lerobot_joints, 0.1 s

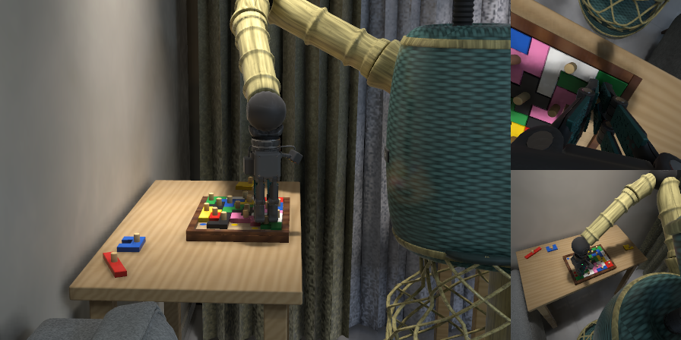R joints 121 19 59 131 -79 -57 -88, 469 47 50, 0 0 -100, -16 99 0, 6. Torso joints 497. Camera 407 1597 502, 5 -97 -22, -100 -5 0
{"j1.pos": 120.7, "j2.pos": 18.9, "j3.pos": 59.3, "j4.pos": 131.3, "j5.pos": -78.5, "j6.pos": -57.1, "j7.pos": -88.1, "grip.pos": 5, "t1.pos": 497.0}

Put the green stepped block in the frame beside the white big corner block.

{"j1.pos": 120.8, "j2.pos": 18.9, "j3.pos": 59.3, "j4.pos": 131.4, "j5.pos": -78.6, "j6.pos": -57.0, "j7.pos": -88.0, "grip.pos": 14, "t1.pos": 496.9}
